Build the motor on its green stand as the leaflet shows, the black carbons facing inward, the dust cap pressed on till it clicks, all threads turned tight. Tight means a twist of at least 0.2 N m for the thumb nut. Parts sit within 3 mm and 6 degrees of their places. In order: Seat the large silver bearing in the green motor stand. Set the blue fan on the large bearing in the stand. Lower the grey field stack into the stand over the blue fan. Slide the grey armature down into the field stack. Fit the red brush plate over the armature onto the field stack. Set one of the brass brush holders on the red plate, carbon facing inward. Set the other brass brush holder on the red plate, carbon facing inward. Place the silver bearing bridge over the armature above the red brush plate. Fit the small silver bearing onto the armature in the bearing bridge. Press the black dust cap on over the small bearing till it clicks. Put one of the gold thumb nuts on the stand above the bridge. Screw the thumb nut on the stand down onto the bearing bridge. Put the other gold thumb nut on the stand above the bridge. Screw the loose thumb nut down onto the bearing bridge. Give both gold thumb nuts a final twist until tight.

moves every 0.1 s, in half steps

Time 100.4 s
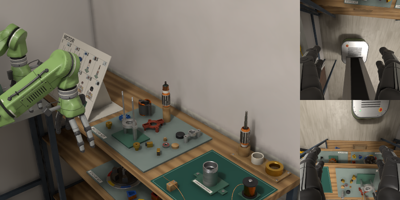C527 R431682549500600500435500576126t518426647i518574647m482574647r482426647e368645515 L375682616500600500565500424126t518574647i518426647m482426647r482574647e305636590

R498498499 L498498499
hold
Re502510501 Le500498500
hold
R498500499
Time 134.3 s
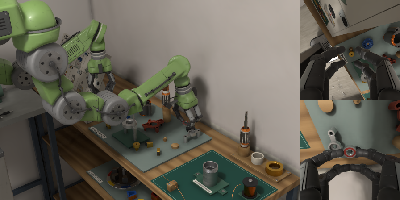C527 R528713616515598510447500585023t518481631i518519631m482506630r482494630e459665565 L443690648500600500598500520021t518519647i518482646m482482647r482518647e376656619

R458492398497510501500
R446492403499510502500
R434490412499510502500
R422492419497510501500
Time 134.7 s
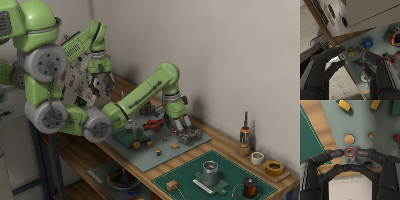C527 R516711597516598509453500588023t518481631i518519631m482506630r482494630e447672552 L443690648500600500598500520021t518519647i518482646m482482647r482518647e376656619

R414492430497510501500
R407494438499510502500
R404494443499508502500
R404500446498508503500
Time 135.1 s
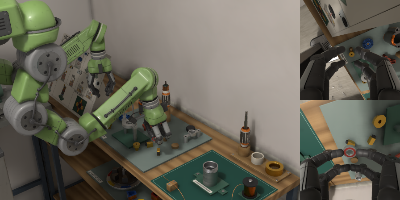C527 R497709584517598508458500591023t518481631i518519631m482506630r482494630e429676540 L443690648500600500598500520021t518519647i518482646m482482647r482518647e376656619

R414524453498508503500
R429550463499506502500
R458562477m500497498
R483558490499502502500i500496499m500498499r500503499
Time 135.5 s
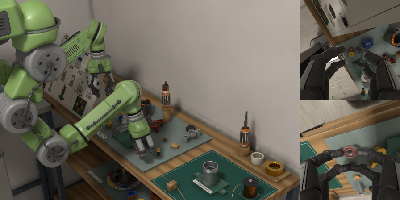C527 R485719578516598507462500592023t518481631i518519631m482506630r482494630e416679530 L442690648500600500598500520021t518519647i518482646m482482647r482518647e376656619

R497536498
Ri500495498
hold
hold
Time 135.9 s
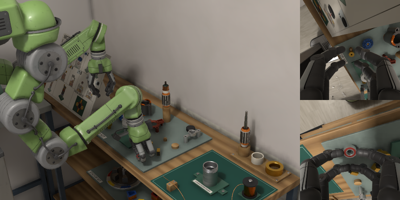C527 R485722578516599507462500593023t518481631i518520632m482506630r482494630e415680530 L443690648500600500598500520021t518519647i518482646m482482647r482518647e376656619

R497506498
R498514499
R500516500
R500512500
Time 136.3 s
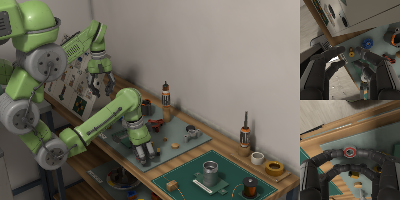C527 R485725578516599507462500593023t518481631i518520631m482506630r482494630e414681530 L443690648500600500598500520021t518519647i518482646m482482647r482518647e376656619

hold
hold
hold
Rt500502499i500497499m500499499r500501499
Rt500499500i500499500m500499500r500501500
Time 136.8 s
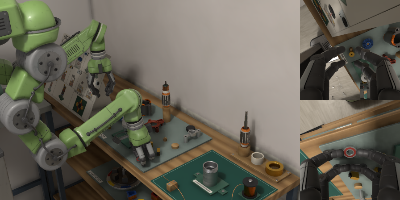C527 R485726578516599507462500593023t518481631i518520631m482507630r482494630e414681529 L442690648500600500598500520021t518519647i518482646m482482647r482518647e376656619

Ri500501500m500501500r500499500
Rt500498500i500502500m500502500r500498500
Rt500498500i500503500m500503500r500497500
Rt500497500i500503500m500503500r500497500
Rt500494499i500508499m500513500r500487500
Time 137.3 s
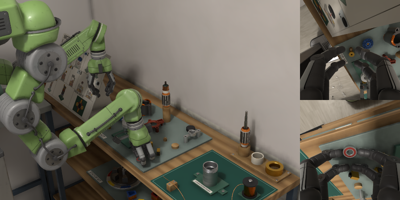C527 R485726578516599507462500593029t518478631i518523632m482509631r482491631e414681529 L443690648500600500598500520021t518519647i518482646m482482647r482518647e376656619

Rt500493500i500508499m500517500r500483500
Rt500497499i500505499
Ri500501500
Ri500497500m500503500
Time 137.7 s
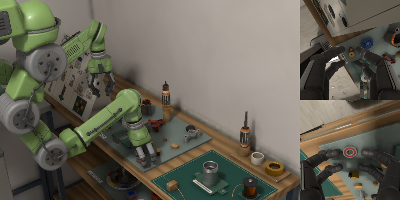C527 R485726578516599507462500593040t518473630i518529631m482525631r482475631e414681529 L443690648500600500598500520021t518519647i518482646m482482647r482518647e376656619

Rt500501500
hold
hold
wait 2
R498496499 L498496499
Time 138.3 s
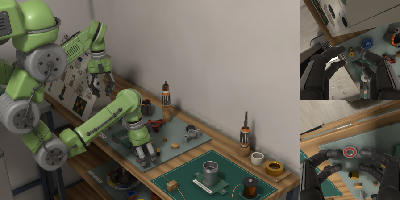C527 R485726578516599507462500593037t518474630i518526631m482526631r482474631e414681529 L443690648500600500598500520021t518519647i518482646m482482647r482518647e376656619

R498484499e498486499 L498484499e500486500
R498468499e498468499 L498468499e500470500
R498454499e500456500 L498454499e500454500
R498446499e502454501 L498446499e500446500
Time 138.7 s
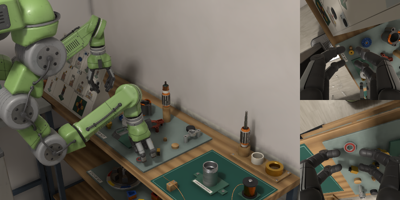C527 R485720578516599507462500593037t518474630i518526631m482526631r482474631e414675529 L443684648500600500598500520021t518519647i518482646m482482647r482518647e376650619

R498444499e502452501 L498444499e500446500
R498448499e500452500 L498446499e500450500
R498454499e500454500 L498454499e500456500
R498454499e500454500 L498454499e500456500
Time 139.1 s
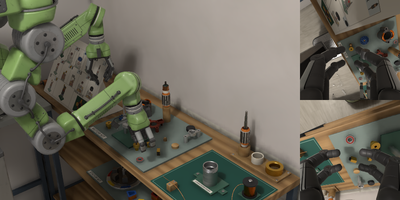C527 R485709578516599507462500593037t518474630i518526631m482526631r482474631e414666530 L443674648500600500598500521021t518519647i518482646m482482647r482518647e377639619

R498454499e500454500 L498454499e500456500
R498458499e498456499 L498458499e500458500
R498470499e498460499 L498470499e500468500
R498484499 L497484501
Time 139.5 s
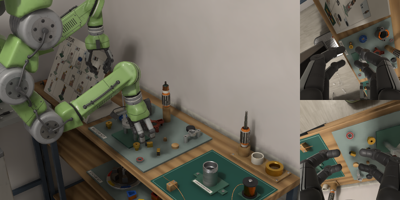C527 R485701578516599507462500593037t518474630i518526631m482526631r482474631e414656530 L443666648500600500598500520021t518519647i518482646m482482647r482518647e377631619

hold
L497500498
hold
hold
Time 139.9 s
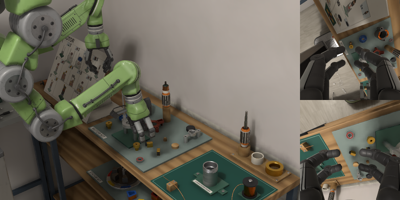C527 R485700578516599507462500593037t518474630i518526631m482526631r482474631e414656529 L443665648500600500598500520021t518519647i518482646m482482647r482518647e376630619

hold
Rt500496505i500504505m500505505r500495505
Rt500482514i500518514m500519514r500482514
Rt500468516i500535516m500536516r500464516
Rt500463511i500540511m500540511r500461511
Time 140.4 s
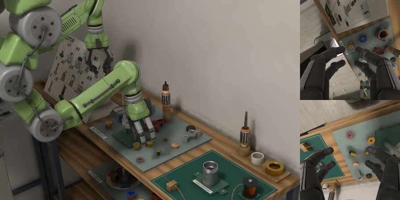C527 R485700578516599507462500593086t518450646i518551647m482552647r482448646e414656529 L443665648500600500598500520021t518519647i518482646m482482647r482518647e376630619

Rt500470503i500530503m500530503r500470503
Rt500483499i500515499m500515499r500485499
hold
hold
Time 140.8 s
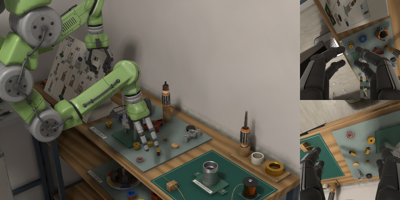C527 R485700578516599507462500593126t518427647i518573647m482574647r482427647e414656529 L443665648500600500598500520021t518519647i518482646m482482647r482518647e376630619

R497478501500498500500t500504500i500499500m500498500r500502500 L514490508
R497456501499494502500t500510500i500493500m500492500r500507500 L534482520
R498446499495478509500t500513500i500489500m500489500r500512500 L557470536
R501454498490460517500t500510499i500490499m500490499r500511499 L572462547
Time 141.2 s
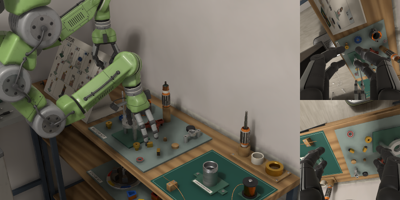C527 R485692577511599506452500588111t518438647i518565647m482564647r482436647e416653531 L451661653500600500598500520021t518519647i518482646m482482647r482518647e384627623

R500468500486450520500t500507500i500490499m500490499r500510499 L582454558
R499484502483448520500t500505500i500490499m500489499r500511499 L580450569
R497496501482446519500t500504500i500489500m500488500r500512500e523478516 L560444582e569436553
R496500500480444518500t500505500i500488500m500488500r500513500 L537442594
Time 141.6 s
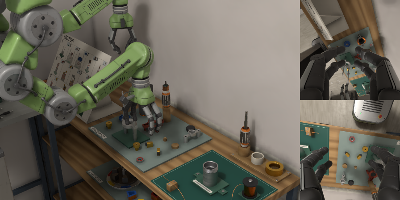C527 R485689577497600495423501564092t518445647i518552647m482551646r482449646e424646537 L466651668499600500598501520021t518519647i518482646m482482647r482518647e401616633

R495502501478444517500t500506500i500488500m500487500r500513500 L507444602
R495506501476446513500t500508500i500488500m500488500r500513500 L484450605
R495508501476444509500t500508500i500488500m500488500r500512500 L473454605501500498500
R493508500474444508500t500509500i500488500m500488500r500512500 L472466595
